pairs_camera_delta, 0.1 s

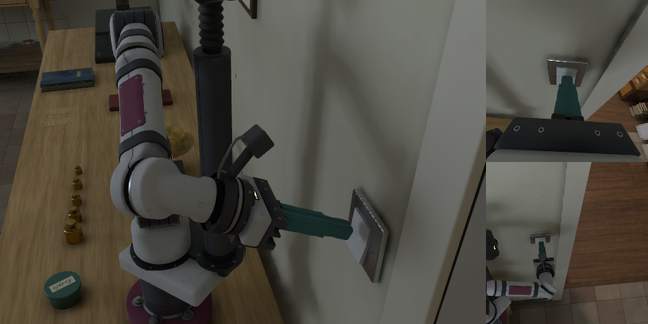R 117 81 617, 88 23 42, 24 55 -80, 0. Camera 1626, 0 -83 -56

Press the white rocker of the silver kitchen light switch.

position x=-37 y=-3 z=-14 grip=+40
